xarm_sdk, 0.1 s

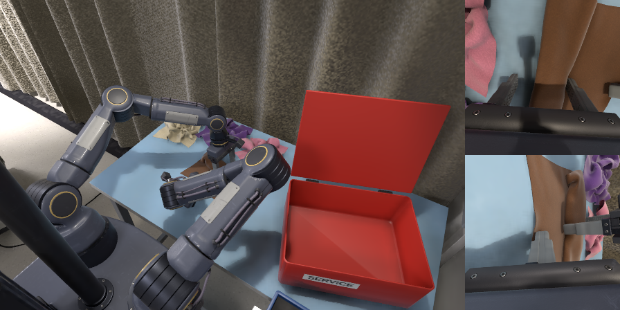R 437 -3 17, 73 10 -68, 68 -7 73, 0. L 557 -16 18, -2 -17 -99, -99 11 1, 77. Base. Camera -66 -451 868, 59 38 -72, 54 -84 0
right.set_servo_cartesian([437.3, -3.2, 16.9, 133.1, -6.9, 91.4])
right.set_gripper_position(0)
left.set_servo_cartesian([557.4, -16.4, 18.3, 179.6, -9.7, -96.0])
left.set_gripper_position(596)
base.move(0.0, 0.0, 0.0)

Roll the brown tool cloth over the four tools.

right.set_servo_cartesian([436.9, -3.4, 14.3, 133.5, -6.9, 91.4])
left.set_servo_cartesian([559.0, -17.0, 17.5, 179.8, -9.7, -95.9])
left.set_gripper_position(595)
base.move(0.1, 0.0, 0.0)
